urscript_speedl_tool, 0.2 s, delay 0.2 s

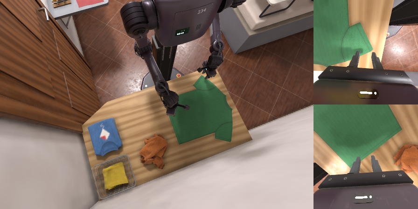R 118 1026 239, 17 98 -7, -26 -2 -96, 32. L 358 1092 516, 0 100 0, -31 0 95, 36. Base. Camera 1159, 1 96 26, 100 -1 0

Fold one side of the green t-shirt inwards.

speedl(in_tool([-0.060, -0.095, 0.087, 0.04, -0.16, -0.59]), a=5) # right
rq_move(181) # right
speedl(in_tool([0.000, -0.001, 0.029, 0.00, 0.00, 0.00]), a=5) # left
rq_move(172) # left
set_base([0.000, 0.000, 0.00])
